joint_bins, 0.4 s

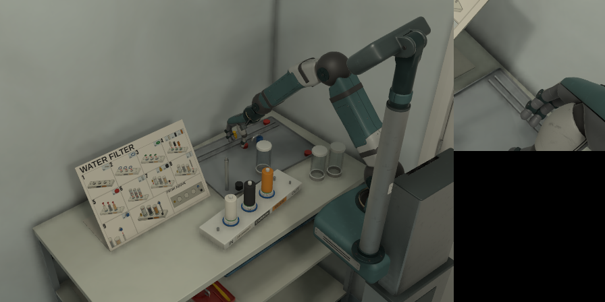R joints -8 34 104 6 1, 648 97 149, -2 1 -100, 99 12 -2, 40, tips 15 19 124, 24 74 125, 6 75 125. Torso joints 691. Base. Camera -696 1084 1378, 65 -46 -61, -58 -81 -1

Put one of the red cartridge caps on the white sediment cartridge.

148 165 81 138 126 107 128 128 128 128 128 128 128 128 128 128 128 128 128
